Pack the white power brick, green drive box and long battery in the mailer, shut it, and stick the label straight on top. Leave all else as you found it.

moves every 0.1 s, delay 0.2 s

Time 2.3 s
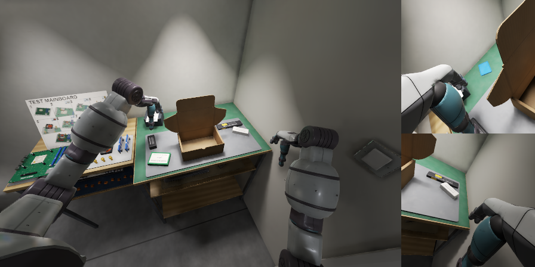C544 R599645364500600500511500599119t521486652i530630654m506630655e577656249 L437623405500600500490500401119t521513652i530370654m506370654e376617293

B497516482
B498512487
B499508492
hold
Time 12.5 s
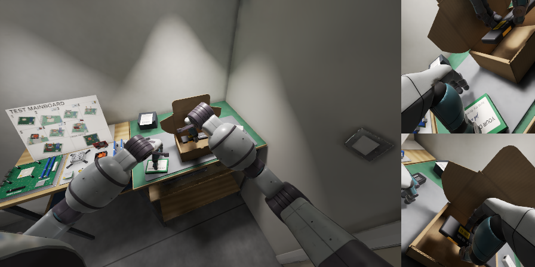C544 R492642389511599504464500593043t521526653i530589655m506589654e576631295 L440660365491600500504500400092t521498654i530386655m506386654e369631256

L500493490500499500500
L500489481500498500500
L500496481500498500500
L500506487500498500500
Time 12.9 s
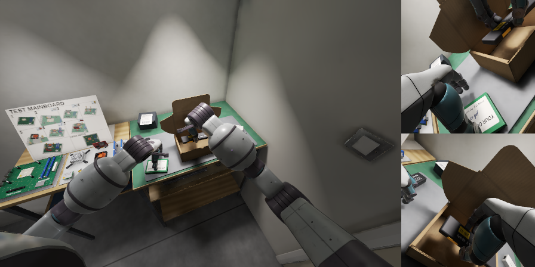C544 R492642389511599504464500593043t521526653i530589655m506589654e576631294 L440658362491600500505500400092t521498654i530386655m506386654e368631255

L501507494
hold
hold
hold
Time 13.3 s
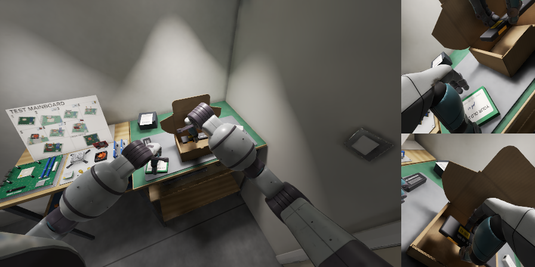C544 R492642389511599504464500593043t521526653i530589655m506589654e576631295 L440659358491600500507501400092t521498654i530386655m506386654e367632251

hold
L500502500
L499504500
L500506500
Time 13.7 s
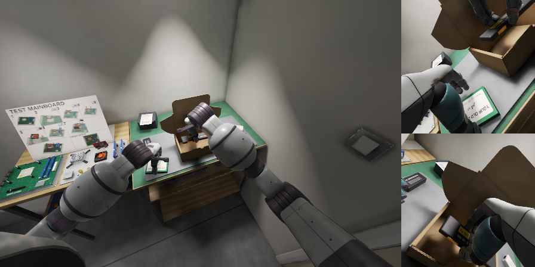C544 R492642389511599504464500593043t521526653i530589655m506589654e576631295 L440659358491600500507501400092t521498654i530386655m506386654e367632251

L500506500
L500506500
L500505500
L500505500
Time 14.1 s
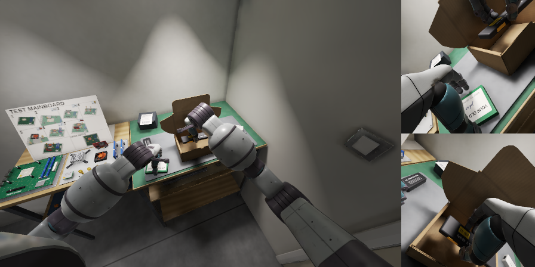C544 R492642389511599504464500593043t521526653i530589655m506589654e576631295 L440662358491600500507500400092t521498654i530386655m506386654e368632251

L500506500
L500506500
L500505499
L500505499
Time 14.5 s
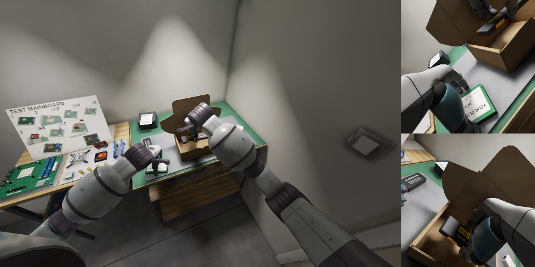C544 R492642389511599504464500593043t521526653i530589655m506589654e576631295 L440664358491600500507500400092t521498654i530386655m506386654e368633250

L500506500
L500506500
L500500499
Lt501498500i500501500m500501500
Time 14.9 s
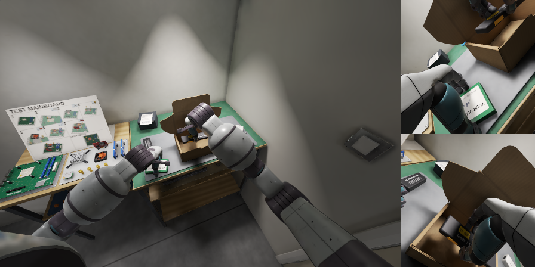C544 R492642389511599504464500593043t521526653i530589655m506589654e576631295 L440666358491600500507501400092t521498654i530387655m506386654e368633249

Lt501495500i500505500m500503500
Lt501492500i500506500
L500500500t500492500
Lt500492500i500506500m500504500
